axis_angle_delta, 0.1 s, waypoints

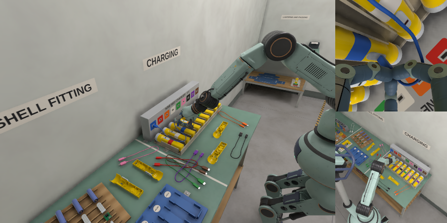R 652 219 78, 67 7 -74, 73 11 68, 0, tips 0 -6 130, 8 4 132, -8 4 132. Base. Camera 198 924 679, 51 -68 -53, -81 -58 -4

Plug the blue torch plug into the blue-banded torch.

position: 0.0 0.0 -1.1; rotation: -0.29 0.94 0.19 0.3; thumb: 0.0 0.7 -0.5; index: -1.2 -0.7 -1.0; middle: 1.3 -0.7 -1.0
base: 0.0 0.0 0.0
